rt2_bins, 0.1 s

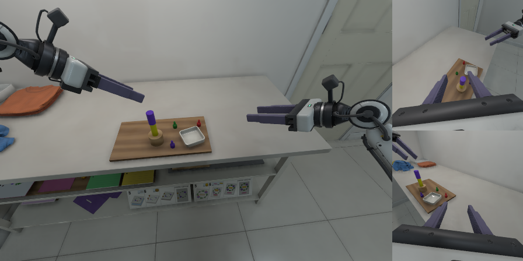R 580 -189 132, 56 69 -45, 74 -67 -11, 63. L 552 199 220, 45 -58 -68, -71 -69 12, 64. Camera 152 2 472, 71 2 -70, 3 -100 0

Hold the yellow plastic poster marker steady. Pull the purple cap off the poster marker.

0 129 146 125 127 128 135 129 117 126 122 136 125 140 128
